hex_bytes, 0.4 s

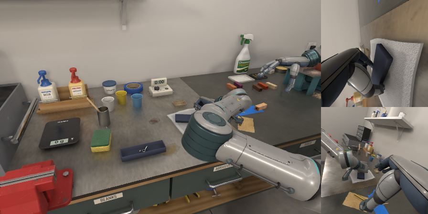R 445 296 707, -46 86 -21, -84 -36 40, 93, tips 15 -10 122, 21 103 119, 4 105 123, -13 105 119, -28 101 98. L 155 478 728, -72 69 2, -2 1 -100, 26, tips 15 -14 122, 15 -77 123, 7 -33 77, -8 -29 70, -16 -30 60. Camera 496, 0 50 86, 100 0 0

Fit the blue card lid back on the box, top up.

8008008008008008000008008008008008008008008008008008008008008008005CA8B36E977A7FF781E3A80080080080280D7FE8018007D08038027CC7F87FA7E2
